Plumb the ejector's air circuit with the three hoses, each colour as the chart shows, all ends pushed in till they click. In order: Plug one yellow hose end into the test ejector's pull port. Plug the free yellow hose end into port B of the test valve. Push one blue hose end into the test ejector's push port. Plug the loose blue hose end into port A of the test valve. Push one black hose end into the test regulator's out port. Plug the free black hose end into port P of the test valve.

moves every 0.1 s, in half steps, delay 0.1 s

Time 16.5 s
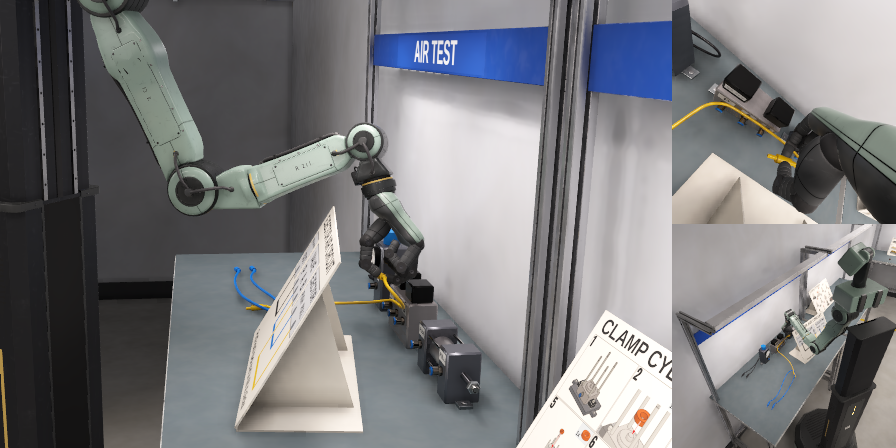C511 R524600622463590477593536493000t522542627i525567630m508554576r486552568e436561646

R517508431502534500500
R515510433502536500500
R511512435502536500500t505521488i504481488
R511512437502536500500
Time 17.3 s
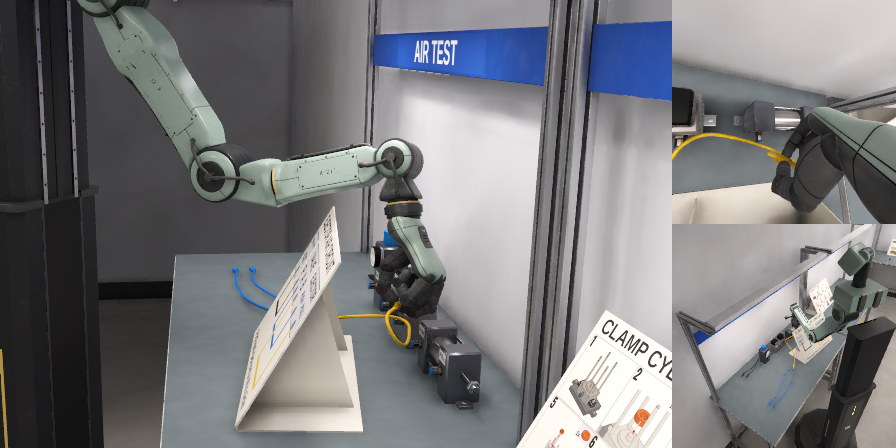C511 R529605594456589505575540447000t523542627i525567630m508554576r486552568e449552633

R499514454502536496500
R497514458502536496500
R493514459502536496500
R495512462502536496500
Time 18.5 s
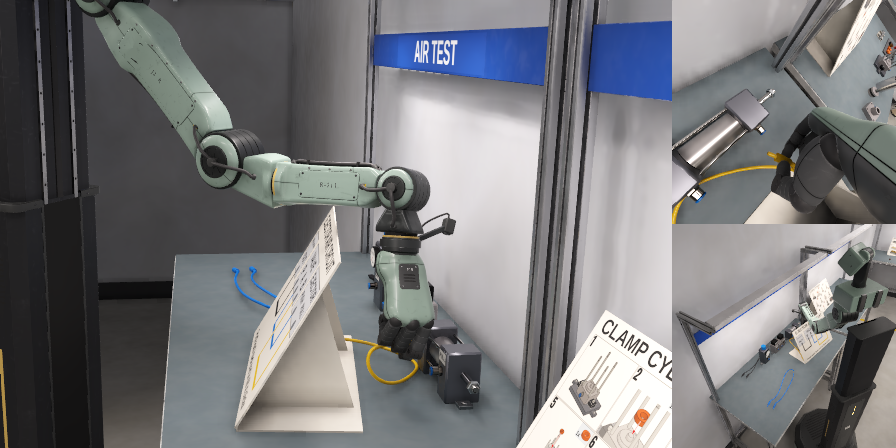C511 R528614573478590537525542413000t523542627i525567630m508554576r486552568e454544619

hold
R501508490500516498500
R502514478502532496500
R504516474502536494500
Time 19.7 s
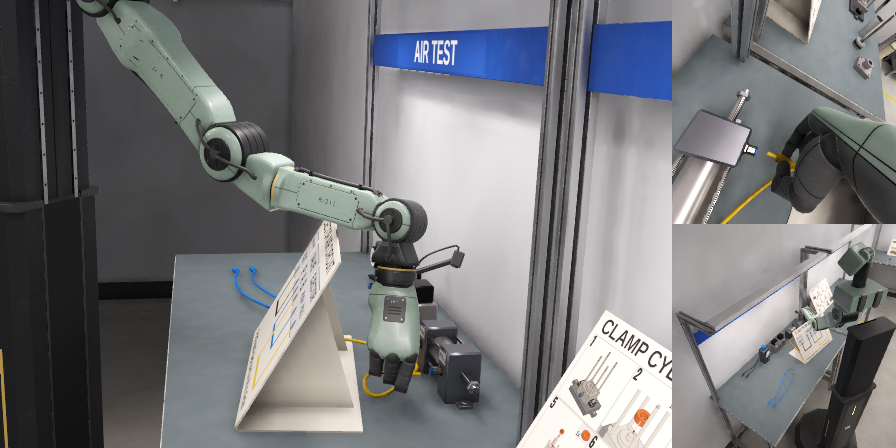C511 R530625569500590543491543410000t524542627i525567630m508554576r486552568e457540615

hold
hold
hold
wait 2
R508500503500498500500
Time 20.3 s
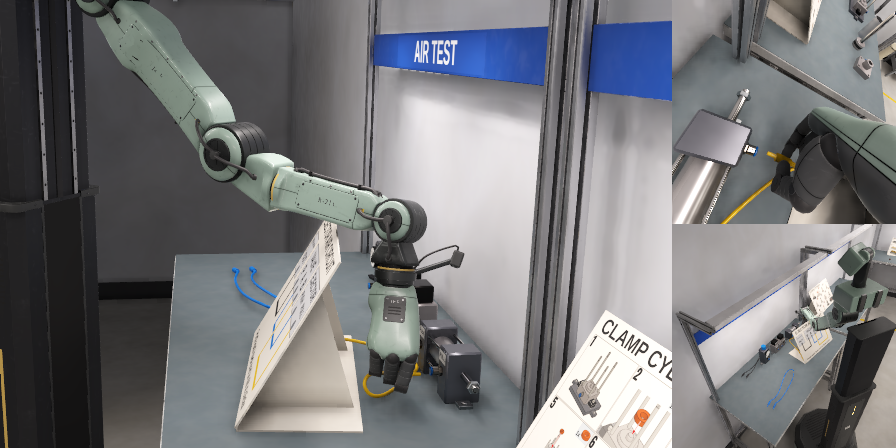C511 R530625569500590543491542410000t524542627i525567630m508554576r486552568e456540616

R514498505500496500500
R516498505
R514500505500498498500
R512500503
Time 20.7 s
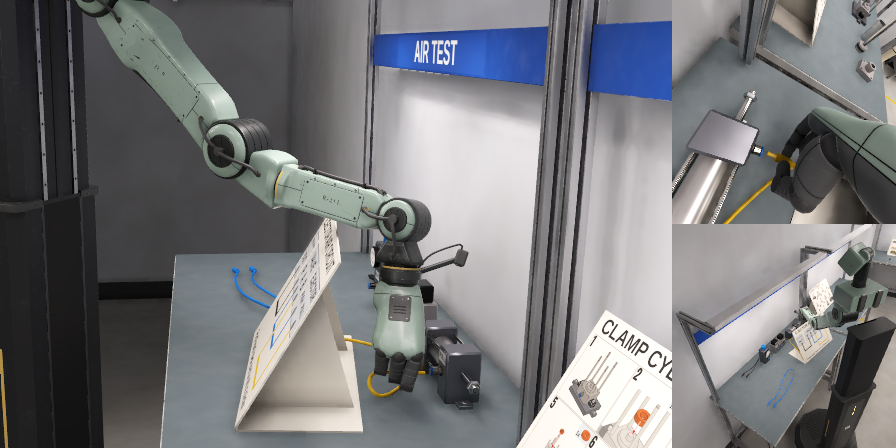C511 R532625570499590543493543410000t524542627i525567630m508554576r486552568e459538615

R510498501
R510498501
R510500503
R510500503t502521489i504480488
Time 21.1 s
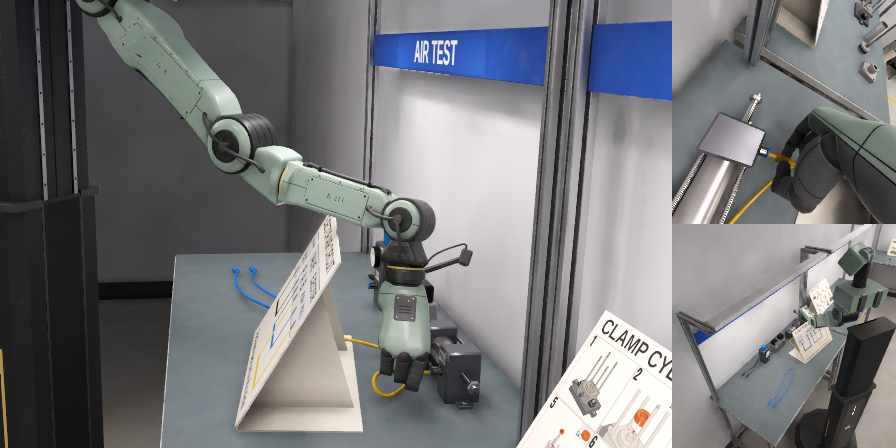C511 R534625570499590543493543410000t523542627i525567630m508554576r486552568e460536615

hold
hold
hold
R506498502
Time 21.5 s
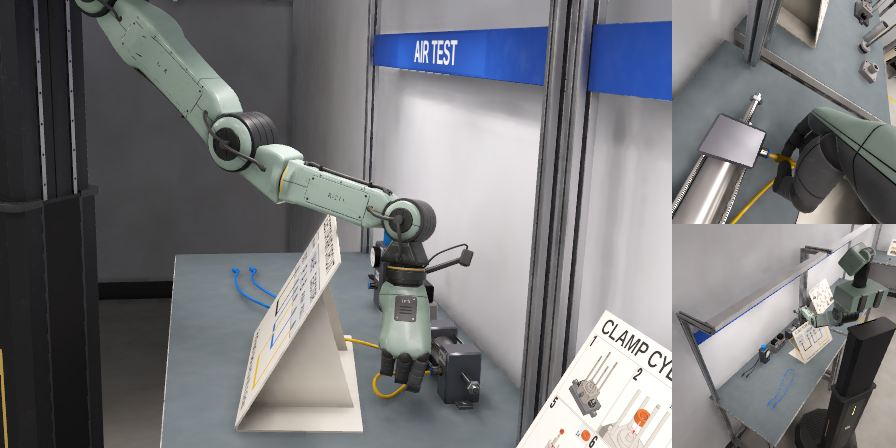C511 R534625570499590543493543410000t522543627i525568631m508554576r486552568e461535615

R496498502
R486500499
R486502499
hold
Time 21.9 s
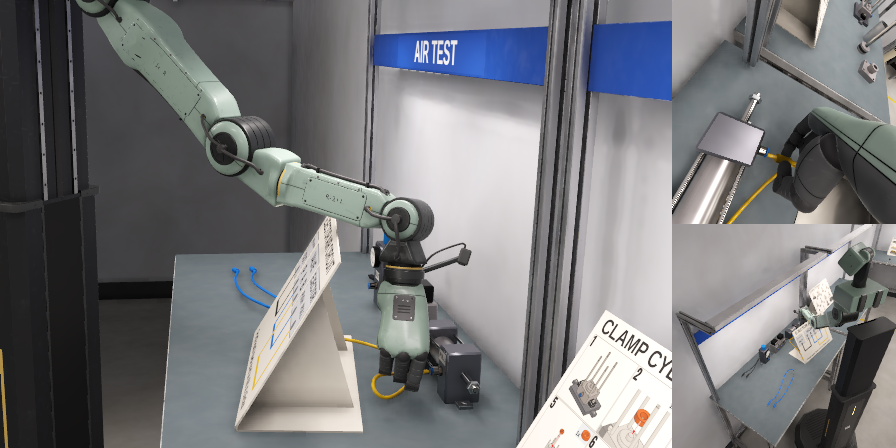C511 R533625570500590543494543410000t522543627i525568631m508554576r486552568e459538615

hold
hold
hold
hold
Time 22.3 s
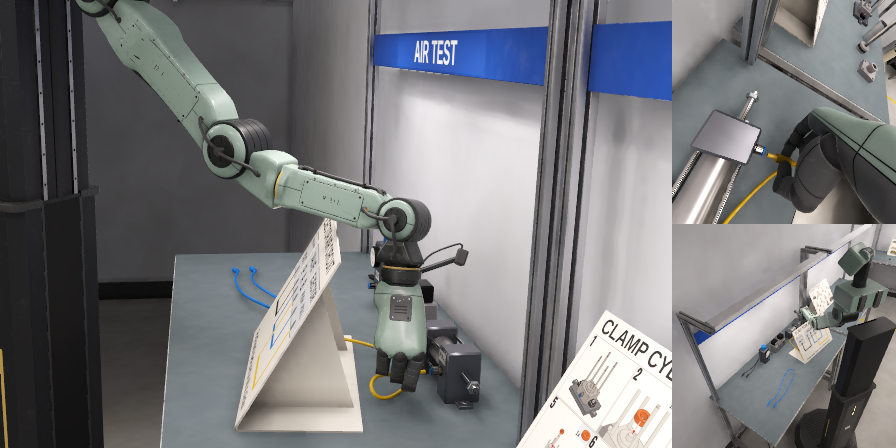C511 R532625570500590543494543410000t522543627i525568631m508554576r486552568e458538616

R502502498
R506504496t504520489i504479486
R510502497
R510500499
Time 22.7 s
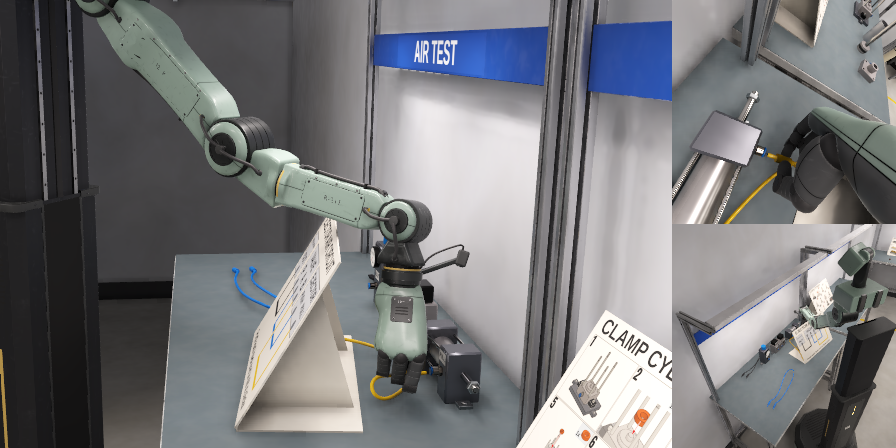C511 R533626570499590543494543410000t522543627i525568631m508554576r486552568e459537615

R510500501
R510500503
hold
hold
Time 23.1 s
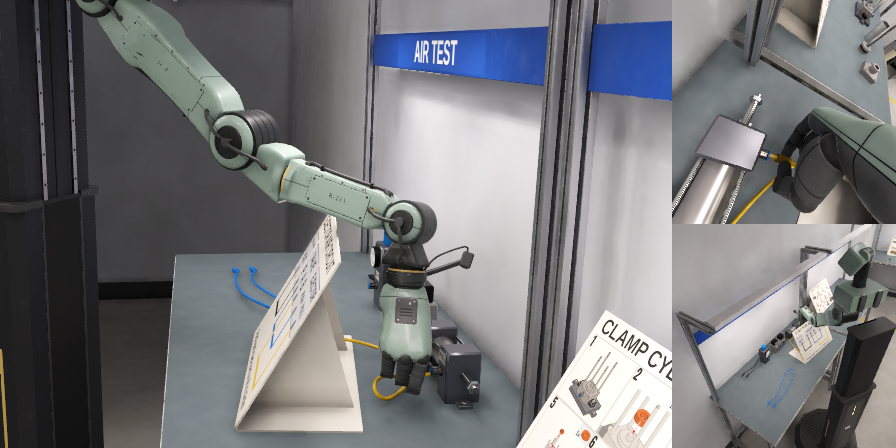C511 R534626570499590543493543410000t522543627i525568631m508554576r486552568e462534614

hold
hold
hold
R496498500
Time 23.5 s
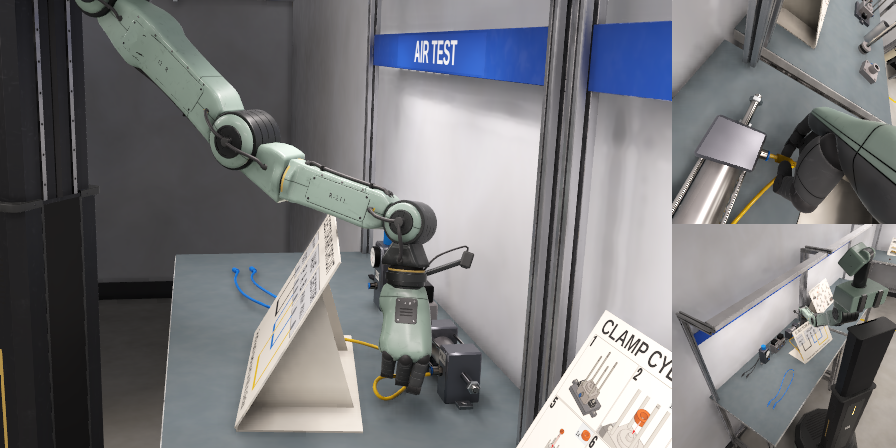C511 R534626570499590543493543410000t522543627i525568631m508554576r486552568e462534614

R486498497
R488500499
R494502500
R498500500
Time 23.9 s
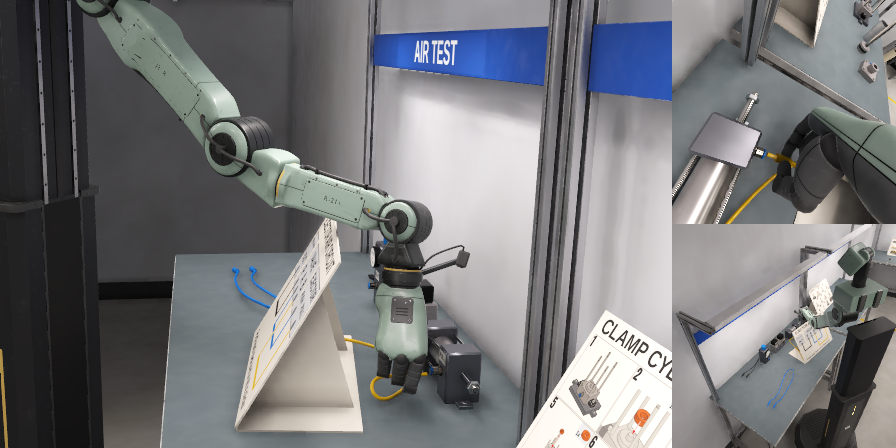C511 R533626570500590543494543410000t522543627i525567631m508554576r486552568e459537615

hold
hold
R504494502
R506490504
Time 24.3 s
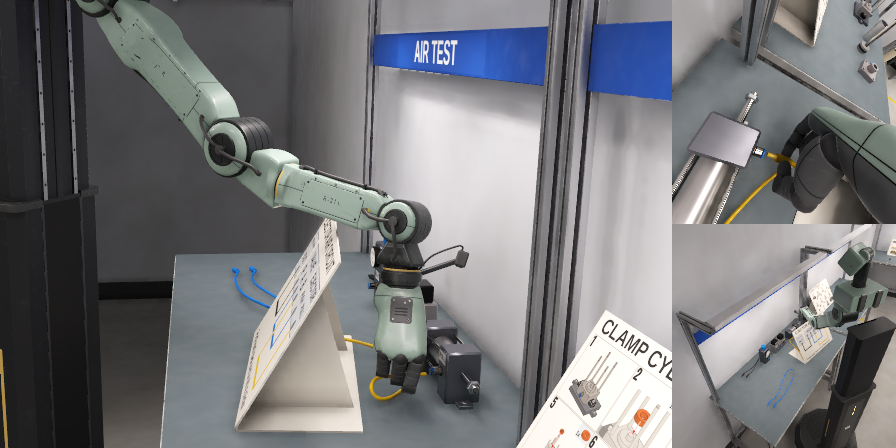C511 R532626569499590543494543410000t522543627i525567631m508554576r486552568e459538615

R508492505
R508498503
R510500501
R510500501
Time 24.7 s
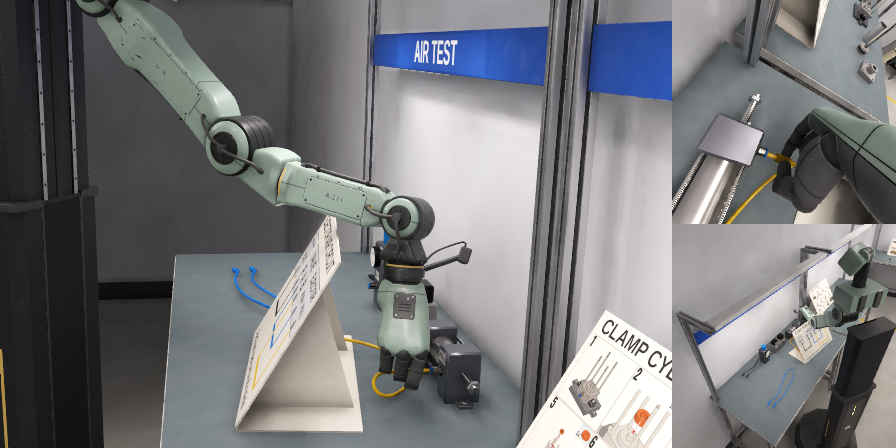C511 R534624570499590543494543410000t522543627i525567631m508554576r486552568e460537615

hold
R504498500500502500500
hold
R502498500500500500500
